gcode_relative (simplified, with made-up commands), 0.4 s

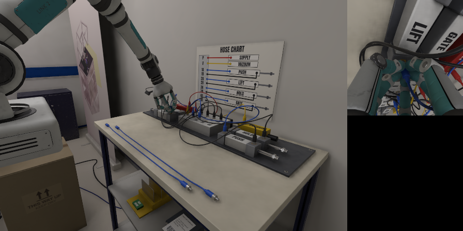R 679 169 71, 33 -21 -92, 77 -50 40, 7, tips 0 -13 142, 11 -3 145, 6 9 144, -6 8 144, -11 -3 145. Base. Camera 130 -552 324, 59 75 -30, 79 -62 -1

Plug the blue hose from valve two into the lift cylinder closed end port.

G91 G1 X-0.1 Y0.2 Z-6.1 A0.0 B0.0 C0.0 S9.3
